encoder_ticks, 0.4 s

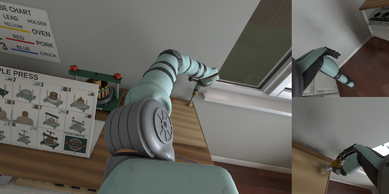R joints 145 122 67 61 -59 -57 -47, -248 -764 918, 0 0 -100, -34 -94 0, 24, tips 13 19 104, 17 55 106, 3 56 105. L joints -15 92 49 125 114 -92 62, 394 395 1073, 0 0 -100, -100 0 0, 81, tips 13 10 103, 18 -89 104, 3 -89 105. Torso joints 210. Base. Head -85 38. Camera 83 -88 1344, -3 -78 -62, -98 -9 16
3694,3437,2814,2741,1378,1395,1519,24,13,19,104,17,55,106,3,56,105,1874,3095,2605,3470,3351,996,2748,81,13,10,103,18,-89,104,3,-89,105,210,0,0,2048,1081,2480

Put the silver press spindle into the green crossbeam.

3675,3308,2825,2885,1425,1264,1408,8,14,37,99,18,42,102,3,51,103,1874,3095,2604,3470,3350,996,2747,81,13,10,103,18,-89,104,3,-89,105,210,0,0,2048,1082,2480
